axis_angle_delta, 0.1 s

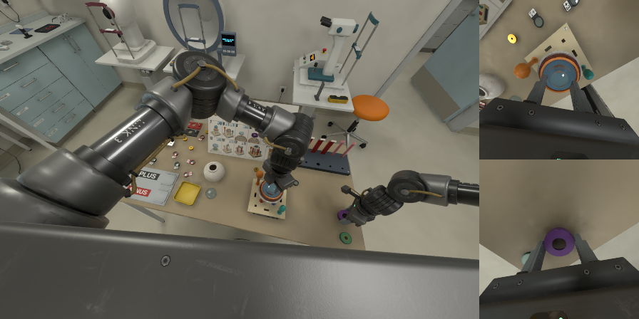R 322 -436 875, 0 0 -100, 81 -59 0, 55. L 380 -105 1014, 0 0 -100, -84 -55 0, 45. Base. Camera 121 4 1581, 54 4 -84, 7 -100 0

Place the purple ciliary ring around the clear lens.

right position: 0.4 2.1 4.0; gripper: 5.0
left position: 0.8 1.9 1.8; rotation: -0.64 -0.35 0.68 0.1
base: 0.0 0.0 0.0
